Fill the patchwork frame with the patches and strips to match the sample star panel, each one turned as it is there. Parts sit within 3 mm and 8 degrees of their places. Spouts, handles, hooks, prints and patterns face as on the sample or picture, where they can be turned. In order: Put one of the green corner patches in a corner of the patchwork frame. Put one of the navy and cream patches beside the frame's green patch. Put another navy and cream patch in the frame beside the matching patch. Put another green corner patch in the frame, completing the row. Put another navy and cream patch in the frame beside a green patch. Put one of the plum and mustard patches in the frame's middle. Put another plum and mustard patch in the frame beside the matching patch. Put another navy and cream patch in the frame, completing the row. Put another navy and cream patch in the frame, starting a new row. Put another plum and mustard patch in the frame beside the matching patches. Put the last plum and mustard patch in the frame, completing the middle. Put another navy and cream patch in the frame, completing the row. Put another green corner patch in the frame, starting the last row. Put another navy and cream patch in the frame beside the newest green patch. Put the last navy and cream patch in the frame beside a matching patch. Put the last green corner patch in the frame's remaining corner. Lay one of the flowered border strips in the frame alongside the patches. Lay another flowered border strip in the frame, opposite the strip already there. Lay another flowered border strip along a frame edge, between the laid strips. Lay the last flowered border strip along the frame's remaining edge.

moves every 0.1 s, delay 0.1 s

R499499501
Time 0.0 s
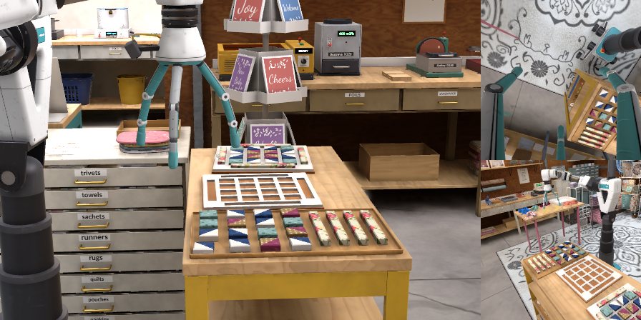C514 R477569547500600500509500600175t500404700i583548700m417548700e398510504

B500503500
B500512500
R499498503 B499525500
B498538499
B498548499
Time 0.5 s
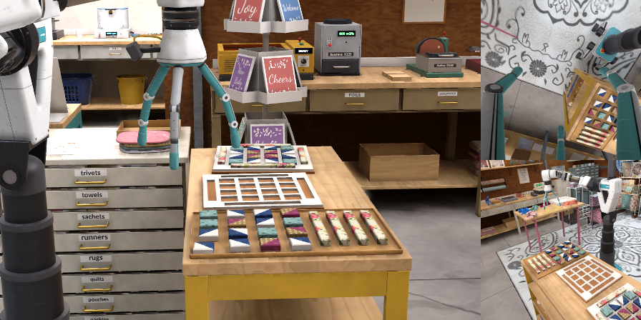C514 R477570554500600501509499600175t500404700i583548700m417548700e399509513

B498556499
B498562500
B498565500
B498566499
B498564499
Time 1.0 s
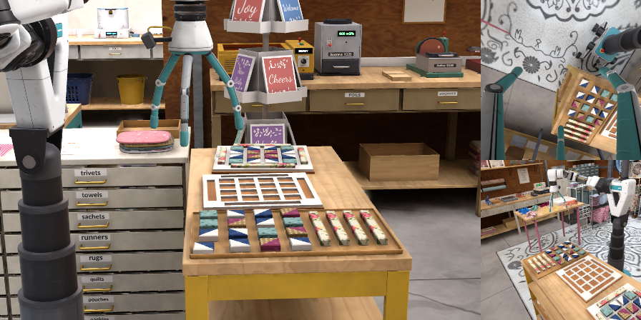C514 R479569590500600500509500600175t500404700i583548700m417548700e401509546

B498561499
B498555500
B498547500
B499536500
B499525500
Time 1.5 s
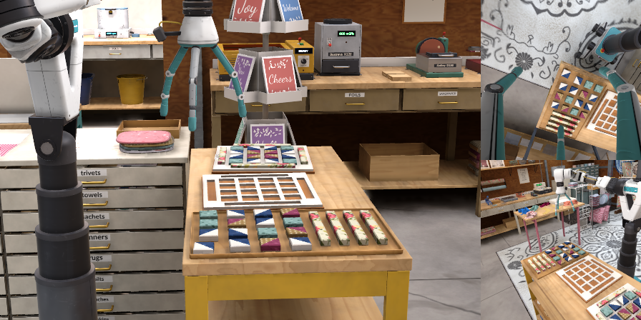C514 R481569617500600500509500600175t500404700i583548700m417548700e401511573

B500513500
hold
hold
hold
hold
